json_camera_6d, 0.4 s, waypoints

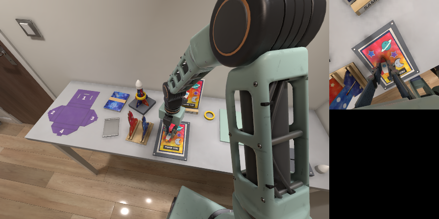R 26 115 736, -3 66 75, 89 35 -28, 21. Base. Camera 694, 0 -61 -79
{"arm": {"position": [0.026, 0.115, 0.736], "rotation": [0.451, -0.664, 0.596, 0.892, 0.355, -0.280], "gripper": 0.021}, "base": [0.000, 0.000, 0.000]}

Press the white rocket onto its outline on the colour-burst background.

{"arm": {"position": [0.026, 0.120, 0.745], "rotation": [0.457, -0.659, 0.597, 0.889, 0.365, -0.278], "gripper": 0.036}, "base": [0.000, 0.000, 0.001]}
